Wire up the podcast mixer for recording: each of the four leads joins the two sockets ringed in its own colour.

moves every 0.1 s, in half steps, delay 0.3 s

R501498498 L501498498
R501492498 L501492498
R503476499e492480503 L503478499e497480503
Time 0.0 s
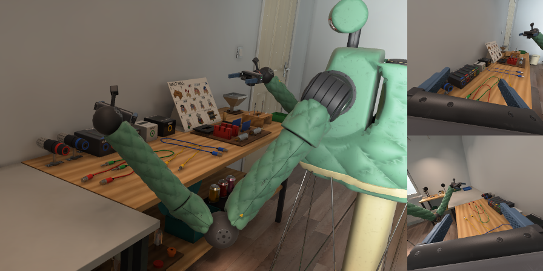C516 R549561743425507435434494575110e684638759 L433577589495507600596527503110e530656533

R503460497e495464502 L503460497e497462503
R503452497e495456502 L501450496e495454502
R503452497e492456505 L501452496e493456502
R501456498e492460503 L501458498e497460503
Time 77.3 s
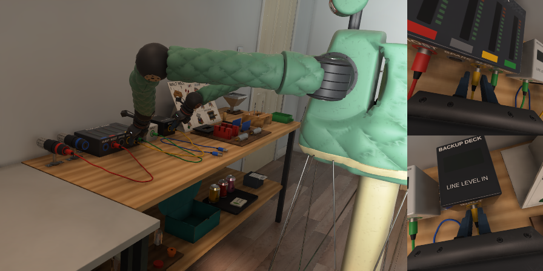C516 R470639760452583530553500585013e605542786 L430640690471582549549469581025e469528556

L503498499
L502498501
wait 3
R508502495 L504496500
R506502496 L504496500500500500475
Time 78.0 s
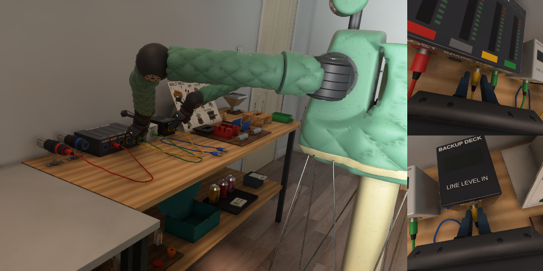C516 R470639760452583530553500585013e605542786 L430640690471582549549469581025e469528556

hold
hold
hold
hold
hold
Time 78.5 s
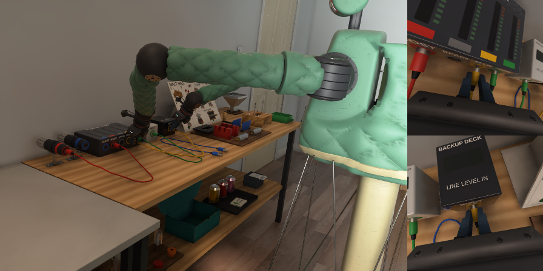C516 R470639760453583530553500585013e605542786 L430640690471582549549469581014e469528556

L497496503
L492496505
L486496509
L480498512
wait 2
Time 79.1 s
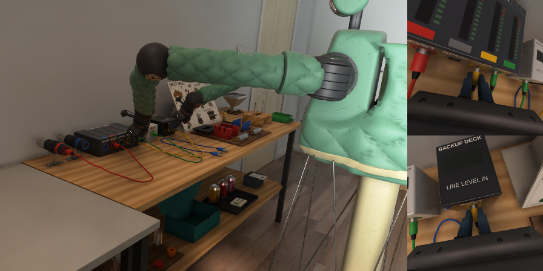C516 R470639760453583530553500585013e605542786 L429639690472583548549469581013e469528557

hold
L497496501
L506496496
L508496497
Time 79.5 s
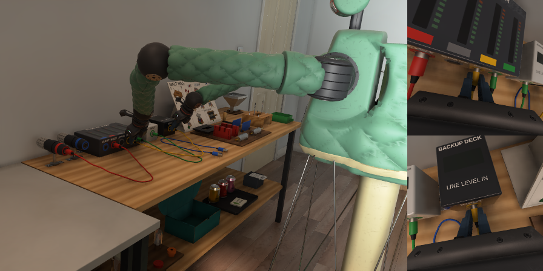C516 R470639760453583530553500585013e605542786 L429640691472583548549469581013e469528558

L508496497
hold
hold
hold
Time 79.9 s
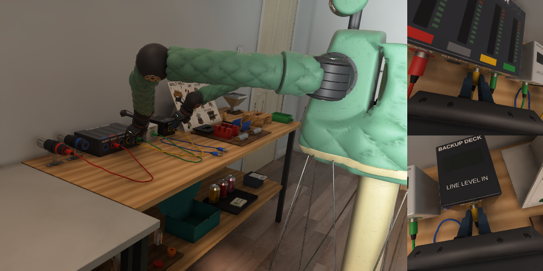C516 R470639760453583530553500585013e605542786 L429640691471582549549469581013e469528557

hold
hold
R508502495499502497500 L505496498
R508504495498502495513 L505496498500500500512
hold
R508502495499500497500 L503496497
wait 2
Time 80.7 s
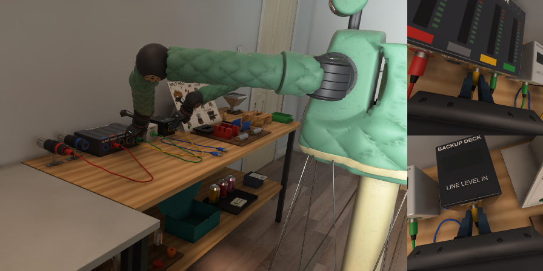C516 R471640760454584529553499585026e605542786 L429640691471582549549469582013e469528557

hold
hold
R501496498
R500496500
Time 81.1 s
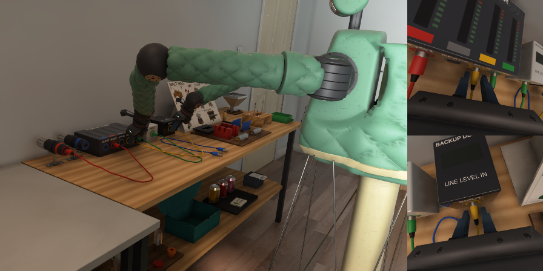C516 R472640759455584529553500585026e605542786 L429639691471582549549469581025e469528557

R502496501
hold
hold
R501496498
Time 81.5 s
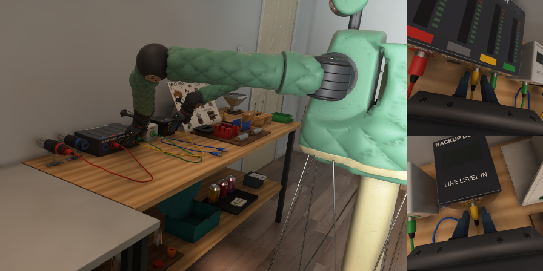C516 R471640760455584529553500585026e605542786 L429639691471582549549469581025e469528557

hold
R509480493 L509484488
R523454485501498503500 L521456474
R535436477501488503500e522476511 L533428466499488502500
R540430468500472500500e532464517 L543408467497470503500
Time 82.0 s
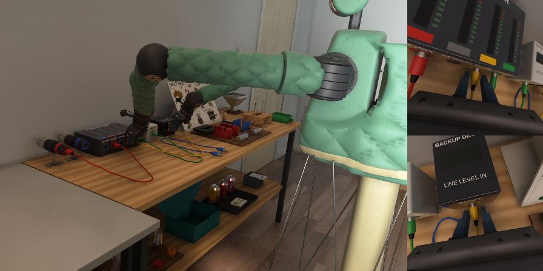C516 R472639759455585529553500585026e606541787 L429639690471583549549469581025e469528556

R542436465499460497503e535464516 L547402478492458503503e503458503
R541442467500454496500e539468515 L550406481489452502500e503452525
R536442469499452497500e536464512 L548404487489450500500e504446540
R539452466499450497500e534468511 L551412485489446500500e505452547
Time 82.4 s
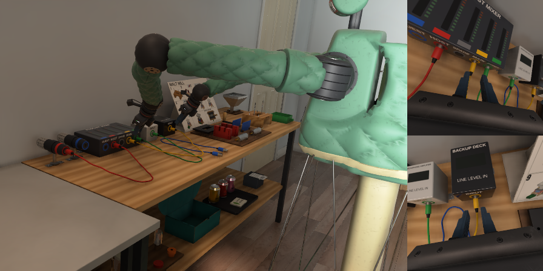C516 R480625753450584520537499593026e616533791 L437621684461583540533472590025e469518548

R539456466500450496500 L551420484489446500500e506456552
R539458466500450496500 L554430482490448498500e507460559
R540462464500450496500 L555440481490448498500
R542472465500450496500 L555452481489448496500
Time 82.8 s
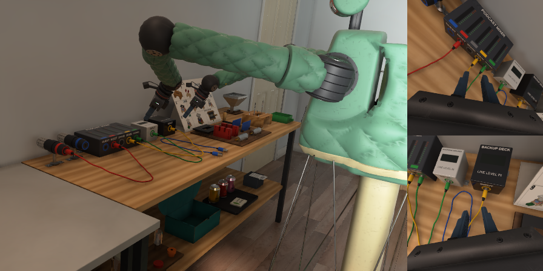C516 R488615747448586501501499600029e626525794 L448602681449585516497479598028e471506555

R541478467501450496500 L556460483490446494500
R543482467501450496500 L558468484490446494500
R543484465501450496500 L560476483490446494500e507494560
R543486465501450498500 L560482483491446495500
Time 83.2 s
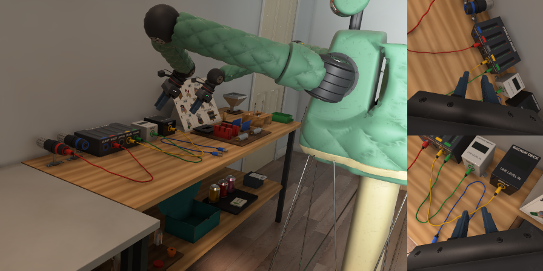C516 R497608740454587483464499593029e634521796 L460591677450586490459486590028e473499564

R543490465501450498500 L560486485492446493500
R543494467501450496500e494510500 L560490485493446491500
R540498468503450497500e490510498 L559496486495448492500
R539502470503450499500e490516498 L558504488497448492500e499526530
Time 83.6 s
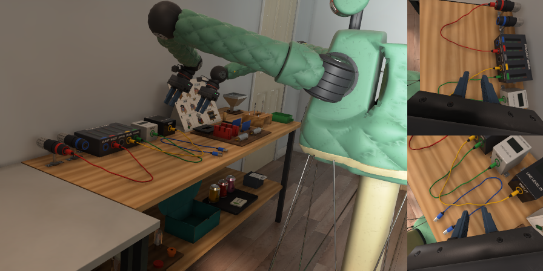C516 R507606733465588468432499573029e639522797 L472587674463587467426494567028e474497573

R538512474498450499500e487526499 L553520491497446492500e498532533
R531518476496448500500e475524497 L549530495496446494500
R528530479496450500500 L546548497496448494500
R525528480496450500500 L541544499497448497500
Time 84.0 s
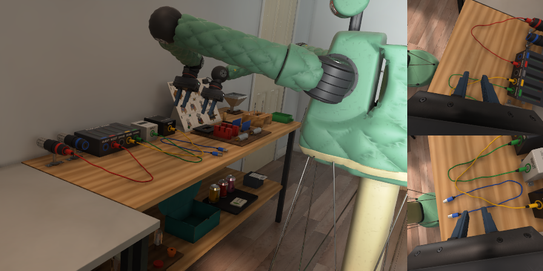C516 R514607727478589459412499547029e639524797 L483588672482587455407500538028e474500577

R526528478496450500500 L543542500498448495500
R528526479496450500500 L545542500498446495500
R530526479496450500500e461524491 L543542500498446495500e496546505
R529526481496448500500e457524490 L544542502500448494500
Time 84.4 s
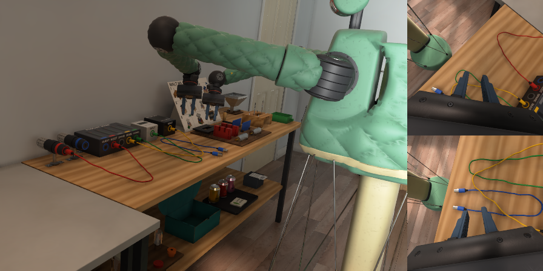C516 R521614723497587450400500506029e635530796 L494599672507586449400504494028e472510581

R529526481496448499500e451524487 L543540504500448494500
R526526482496452499500e449518487 L541540505500448494500
R528526483496450499500e446524483 L543542506502446494500
R527524485497450497500e448522484 L541540505502448494500
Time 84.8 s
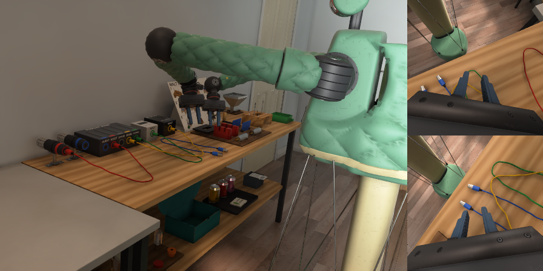C516 R527620719516585450405499468029e628534795 L503608673530584456411508455028e471519579

R527524485497450497500 L541538505501448496500
R527528485497452497500 L541544505502450494500
R522520487497456497500 L533530509504454495500
R519518490499464497500 L530530505503460497500e499534480
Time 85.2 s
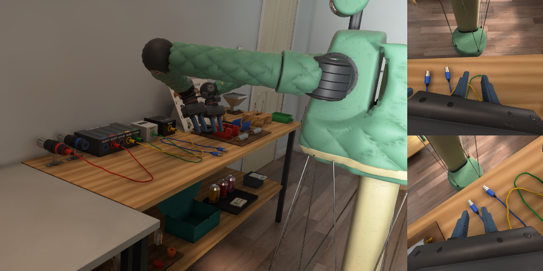C516 R532626716534583456421499438029e622536793 L511617675546583470433511427028e470525574

R516512491499470497500 L524522505503468499500e499522485
R513510494501478498500 L518516503503478499500e500520489
R508508495501488498500 L511510500503486499500e500520494
L504500500
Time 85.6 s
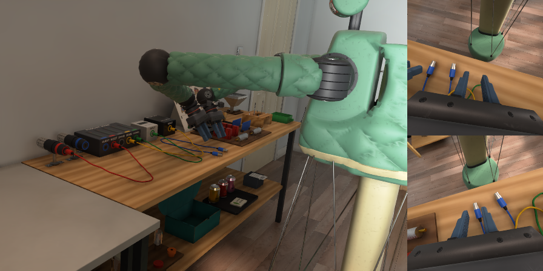C516 R536631714548581468446499416029e613539790 L519625677556582489462514408028e469534566

hold
hold
hold
hold
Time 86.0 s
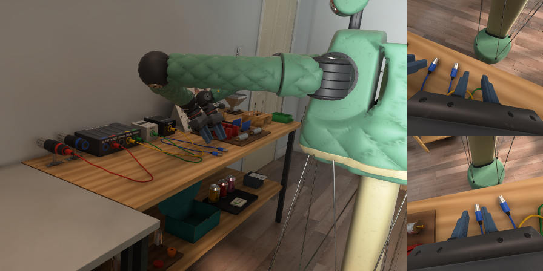C516 R537633714551581471450500413029e611539789 L520626677557582494468515406028e469535564

hold
L499498497
hold
L500498496
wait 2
R501526498505500508500
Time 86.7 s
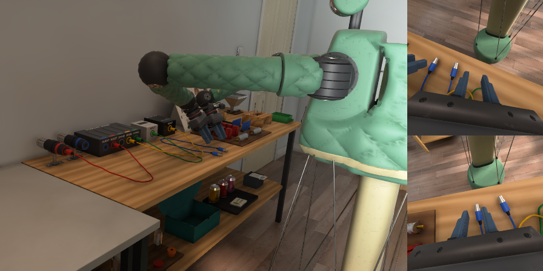C516 R537632714551581471450500413029e611539789 L520627677557582494468515406028e469535564

R501554498509500516500
R501556498506500511500
R501544498
R499534497
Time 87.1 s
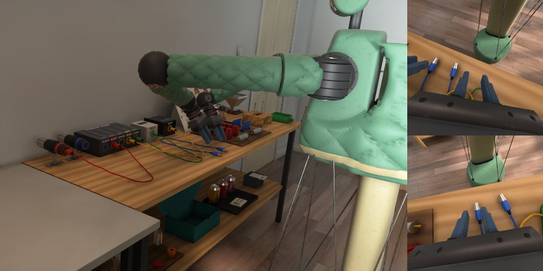C516 R537639714546585473450499413029e612542789 L520627677557582494468515406028e469535564

R501524498
R501512498
hold
R501500498501500503471
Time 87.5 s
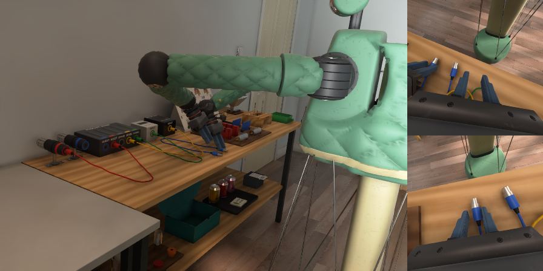C516 R537647714545586474450500413029e610546788 L520627677557582494468515406028e469535564

hold
hold
hold
hold
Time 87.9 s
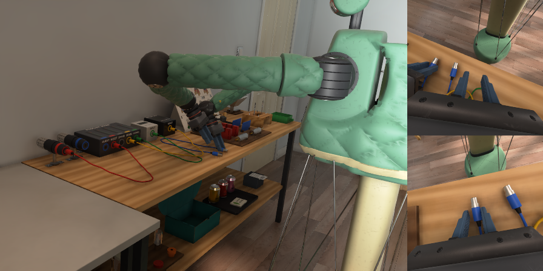C516 R537647714544586474450500413018e611546788 L520627677557582494468515406028e469535564

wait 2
R507494522 L512502518494500498500
R511490549 L522508538490500498500
R514488568 L529512552487502499500
R517490573 L532512555486502499500
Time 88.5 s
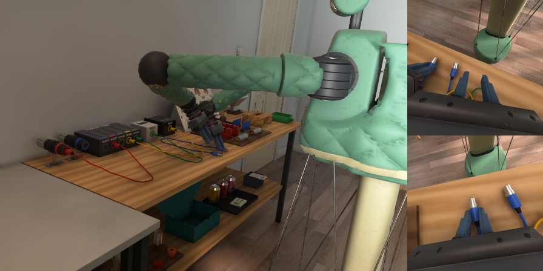C516 R537647714544586475451500413017e612546789 L520627677557582493468514406028e469536567

R515494566 L530510550486500499500
R512494552 L522508537490500498500
R508494535 L516506525494500500500
R505496521 L511504515496500499500e510514540
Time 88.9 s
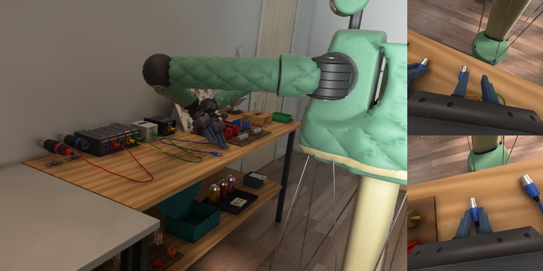C516 R540646730544586474450499413017e621544792 L526630689558580484468505406028e472539583

R503496510e490504498 L508500507498500499500
hold
hold
hold
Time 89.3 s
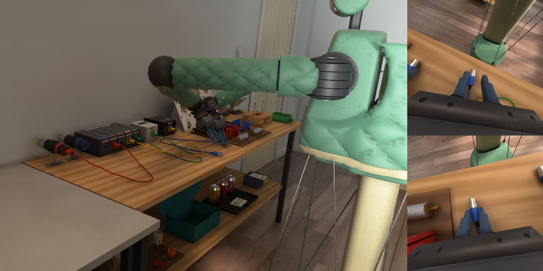C516 R542646737544586474450499413017e624544793 L529632694559578480468500405028e473540590

hold
hold
R501498498
hold
hold
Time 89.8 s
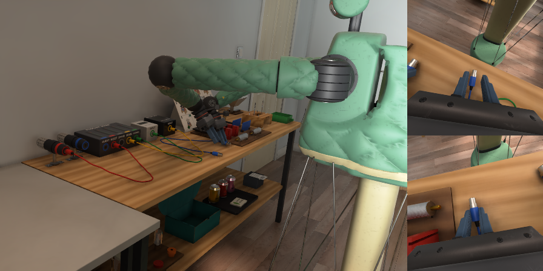C516 R542646737544586474450499413017e624543793 L529631695559578480468500405028e473540590

hold
L497528497503500508500
L494556498505502515500e507520520
L499558497502502511500e508524523
R501498498 L501544498e508530518
L501536496e506530511
